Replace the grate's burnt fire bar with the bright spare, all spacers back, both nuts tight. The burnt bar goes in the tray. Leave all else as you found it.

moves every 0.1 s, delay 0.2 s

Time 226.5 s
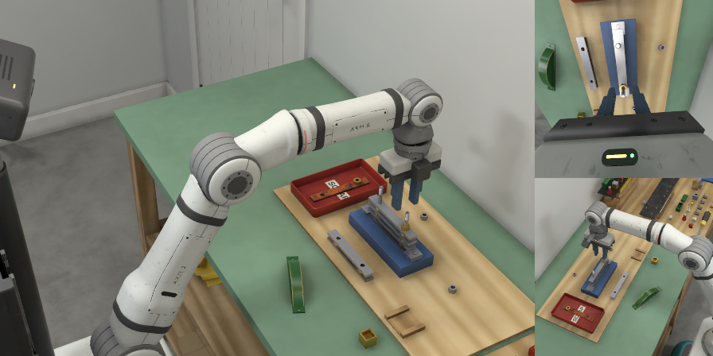C538 R564751562500600500588500547030e482700519

R487500542
R491501529
R493501521
R493501521
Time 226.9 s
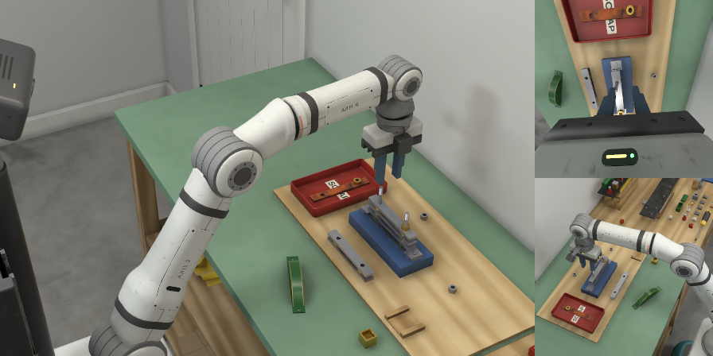C538 R558751581500600500588500547030e483703527

R491503530
R488509540
R485514546
R485521544
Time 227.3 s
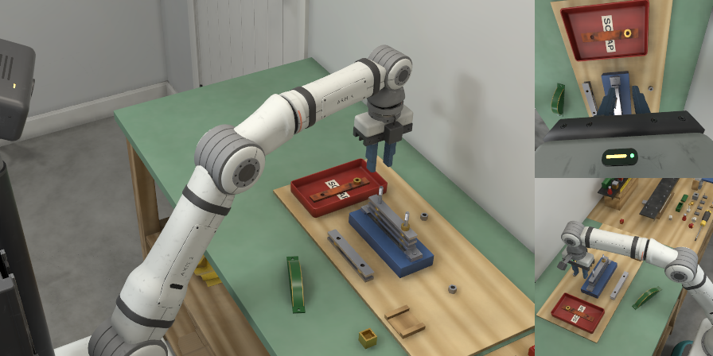C538 R555752590500600500588500547030e484705531

R488527537
R492534526
R494537517
R497530509
